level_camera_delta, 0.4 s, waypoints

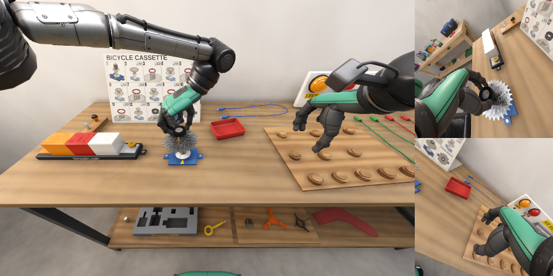R 245 221 254, 1 100 0, 0 0 100, 60, tips 15 9 124, 24 84 125, 6 85 125, -10 40 66, -22 39 59. L -86 260 337, -2 100 -1, 97 2 24, 33, tips 17 -24 124, 24 -72 125, 5 -73 125, -10 -41 57, -21 -41 52. Base. Head 0 33. Camera 1274, 0 67 74, 100 0 0

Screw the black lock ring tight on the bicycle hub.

R500500500500500500501t500500500i500500500m500500500r500500500l500500499 L501501499500591499485t501473491i498513497m500513496r499498499l500499499 B500500500
